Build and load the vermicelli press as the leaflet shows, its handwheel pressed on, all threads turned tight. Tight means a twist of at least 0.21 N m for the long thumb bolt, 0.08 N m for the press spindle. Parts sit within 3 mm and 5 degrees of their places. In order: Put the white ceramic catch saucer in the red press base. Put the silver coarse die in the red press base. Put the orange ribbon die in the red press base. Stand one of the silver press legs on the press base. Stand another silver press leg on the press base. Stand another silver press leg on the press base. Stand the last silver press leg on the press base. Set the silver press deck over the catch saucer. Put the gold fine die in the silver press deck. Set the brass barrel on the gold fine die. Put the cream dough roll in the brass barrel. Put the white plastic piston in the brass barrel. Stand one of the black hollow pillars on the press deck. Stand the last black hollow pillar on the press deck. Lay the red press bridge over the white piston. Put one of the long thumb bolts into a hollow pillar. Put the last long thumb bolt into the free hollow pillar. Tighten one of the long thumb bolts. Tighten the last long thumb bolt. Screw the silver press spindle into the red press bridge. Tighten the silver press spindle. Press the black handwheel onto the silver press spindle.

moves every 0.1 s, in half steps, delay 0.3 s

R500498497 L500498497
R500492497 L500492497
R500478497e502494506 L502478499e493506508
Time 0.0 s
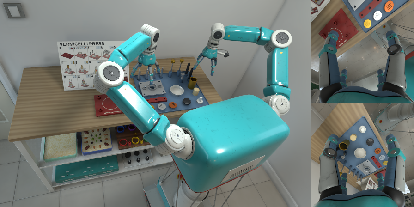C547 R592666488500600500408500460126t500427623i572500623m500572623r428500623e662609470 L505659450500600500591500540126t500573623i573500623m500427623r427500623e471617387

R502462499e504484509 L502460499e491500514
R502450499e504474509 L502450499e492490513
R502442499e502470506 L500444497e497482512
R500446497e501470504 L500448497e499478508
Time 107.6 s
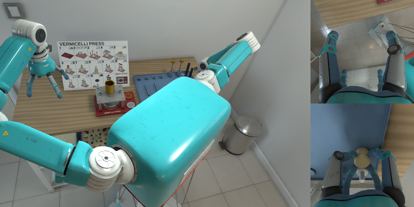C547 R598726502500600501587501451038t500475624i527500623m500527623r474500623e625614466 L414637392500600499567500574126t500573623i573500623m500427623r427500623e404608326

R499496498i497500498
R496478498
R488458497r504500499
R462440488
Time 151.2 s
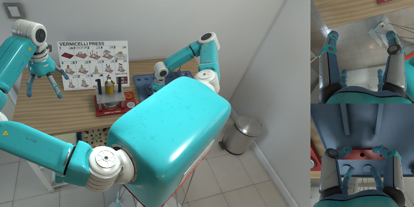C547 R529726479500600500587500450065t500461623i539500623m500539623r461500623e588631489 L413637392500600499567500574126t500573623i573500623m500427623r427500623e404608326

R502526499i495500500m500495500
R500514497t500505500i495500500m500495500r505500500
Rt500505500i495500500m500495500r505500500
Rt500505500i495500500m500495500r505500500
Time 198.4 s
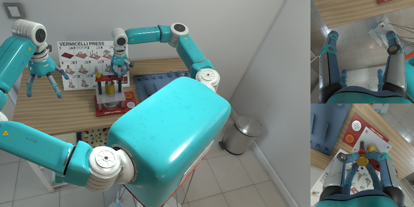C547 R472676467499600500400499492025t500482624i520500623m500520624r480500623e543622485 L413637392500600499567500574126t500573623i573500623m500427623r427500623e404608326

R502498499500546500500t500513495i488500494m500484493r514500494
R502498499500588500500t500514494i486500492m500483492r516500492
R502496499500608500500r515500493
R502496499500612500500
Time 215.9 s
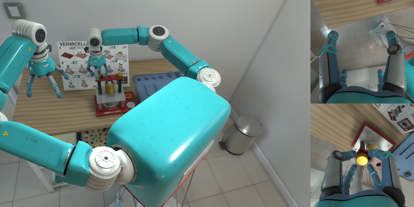C547 R445675460500600500599500511041t500473623i527500623m500527623r473500623e517619468 L413637392500600499567500574126t500573623i573500623m500427623r427500623e404608326

R502496499501396502500
R503498500501396502500
R502498499500396500500
R502496499500396500500
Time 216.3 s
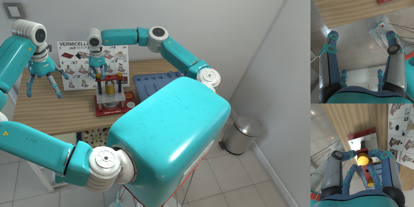C547 R445675460500600500565500576041t500473623i527500623m500527623r473500623e517621468 L413637392500600499567500574126t500573623i573500623m500427623r427500623e404608326

R502496499500396500500
R502496499500398500500
R500498497501396502500
R502498499501396502500
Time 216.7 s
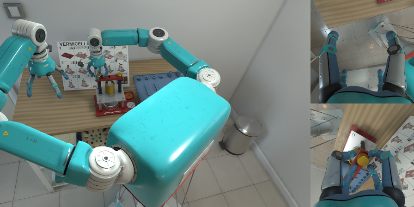C547 R445676460500600500494500600041t500473623i527500623m500527623r473500623e517622468 L413637392500600499567500574126t500573623i573500623m500427623r427500623e404608326

R503498500500398500500
R502496499500396500500t500504500i497500500m500496500r504500500
R500496497500396500500t500505500i496500500m500495500
R502496496501402502500t500505500m500495500r504500500
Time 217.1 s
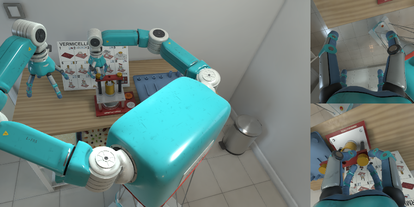C547 R445676460499600500426499568041t500473623i527500623m500527623r473500623e517624469 L413637392500600499567500574126t500573623i573500623m500427623r427500623e404608326

R503498498501440502500t500505500i496500500m500495500r504500500
R503498500500478500500t500505500i496500500m500495500r504500500
Rt500505500i496500500m500495500r504500500
Rt500505500i496500500m500500499r504500500
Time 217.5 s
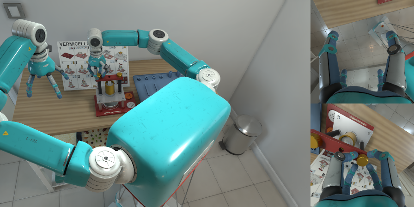C547 R445676460499600500400499509033t500477623i524500623m500523623r476500623e518625469 L413637392500600499567500574126t500573623i573500623m500427623r427500623e404608326

Rt500505500i496500500m500501499r505500500
R502496499500508500500t500500499i496500500r500500501
R500496497500542500500t500502499i499500500m500498500r501500500
R500498497500582500500t500507496i492500496m500489496r510500495e499492498
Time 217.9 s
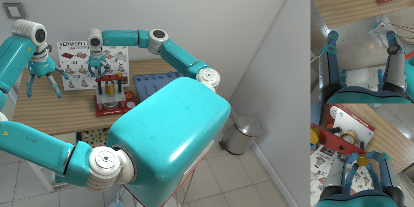C547 R445676460499600500400499499025t500483624i519500623m500521623r480500623e518625469 L413637392500600499567500574126t500573623i573500623m500427623r427500623e404608326

R502498499500602500500t500512494i486500492m500484493r517500491
R502496499500606500500i486500493m500484493
R502496499500604500500t500511495
R502496499500606500500r515500493
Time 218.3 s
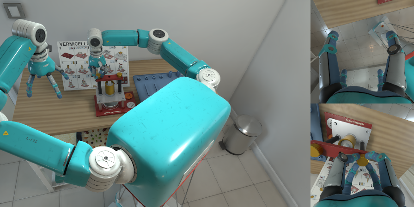C547 R445676460499600500408499539023t500484623i518500623m500520623r481500623e517624469 L413637392500600499567500574126t500573623i573500623m500427623r427500623e404608326

R503496500500606500500
R503496500500606500500t500511495i485500493r516500492
R503496500499606498500t500513494i483500492m500482492r518500491
R503496500499606498500t500514493i481500490m500480491r520500490
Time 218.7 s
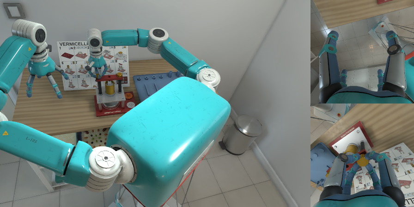C547 R445676460499600500461500592022t500485623i517500622m500520623r482500623e517623469 L413637392500600499567500574126t500573623i573500623m500427623r427500623e404608326

R504496499500606500500t500515492i480500489m500480490r520500489
R504496499500606500500
R504496499500606500500
R504496499500606500500
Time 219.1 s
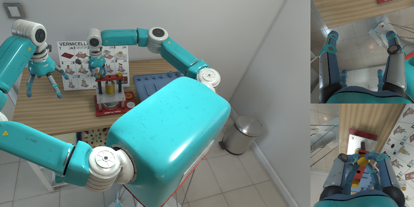C547 R444676460500600500537500593022t500485623i517500622m500520623r482500623e517622468 L413637392500600499567500574126t500573623i573500623m500427623r427500623e404608326

R504498499499606498500e500486497
R504498499499606498500
R503496498500604500500
R503498498500604500500
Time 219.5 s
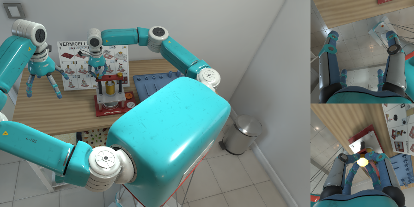C547 R445676460499600500592501540022t500485623i517500622m500520623r482500623e517621468 L413637392500600499567500574126t500573623i573500623m500427623r427500623e404608326

R503498498499606498500
R505496496499606498500
R505496496500608500500
R505496496500608500500
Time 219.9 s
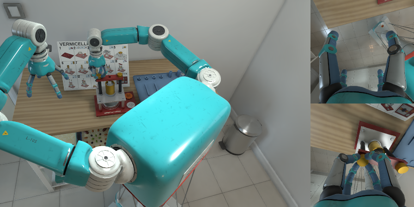C547 R444676460499600500594501465022t500485623i517500622m500519623r482500623e517618468 L413637392500600499567500574126t500573623i573500623m500427623r427500623e404608326

R505496496498604501500
R503496498497604500500
R503496498499604498500
R502496496500606500500
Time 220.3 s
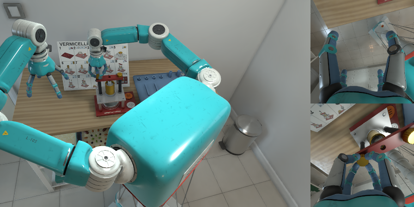C547 R445676460499600500541500409022t500485623i517500622m500520623r482500623e517616467 L413637392500600499567500574126t500573623i573500623m500427623r427500623e404608326

R504496495500606500500
R502496496500608500500t500511494i485499492m500484492r516499492
R500496497499606498500t500504499i495500498m500494498r506500498
R500496497498600501500t500499500i501500500m500501500r499500500
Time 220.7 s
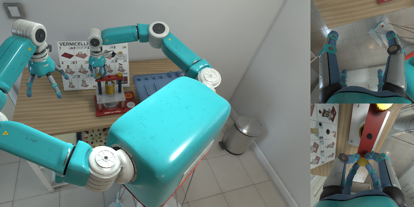C547 R445676460499600500465499406022t500485623i517500622m500520623r482500623e517614467 L413637392500600499567501574126t500573623i573500623m500427623r427500623e404608326

R500496497498564501500t500498500i502500500m500502500r498500500
R502498499500516500500t500497500i503500500m500503500r497500500
R502498499500458500500t500496500i504500500m500504500r496500500
R502498499500412500500t500493500i505500500m500505500r495500500
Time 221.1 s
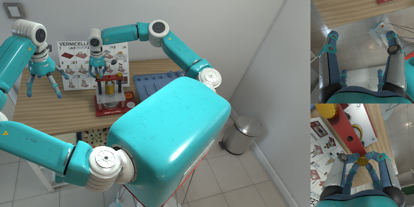C547 R445676460499600500412499453025t500483624i519500623m500521623r480500623e517612466 L413637392500600499567501574126t500573623i573500623m500427623r427500623e404608326

R503498500501390502500m500502500r497500500
R502498499501388502500t500497500
R502496499501388502500
R502496499500388500500
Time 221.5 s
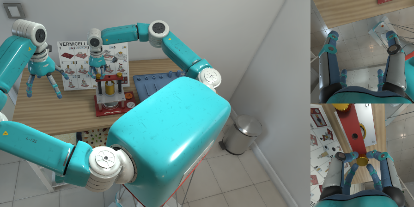C547 R445676460499600499436499423035t500477624i523500623m500525623r476500623e517613466 L413637392500600499567500574126t500573623i573500623m500427623r427500623e404608326

R502496499502386499500
R502498499501388502500
R502498499501388502500
R502498499501388502500
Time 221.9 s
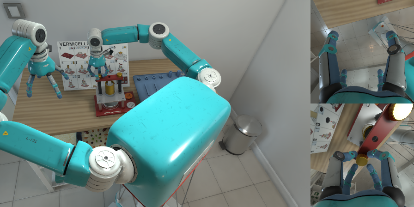C547 R445676460499600499514499401036t500475624i524500623m500525623r475500623e518616467 L413637392500600499567500574126t500573623i573500623m500427623r427500623e404608326

R500496497500388500500
R500496497500388500500
R502498499501386502500
R502498499501388502500
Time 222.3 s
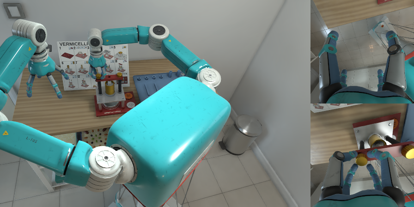C547 R445676460499600499582500443036t500475624i525500623m500525623r475500623e518618468 L413637392500600499567501574126t500573623i573500623m500427623r427500623e404608326

R502496499501388502500
R502496499500388500500
R502498499500388500500
R502498499501388502500
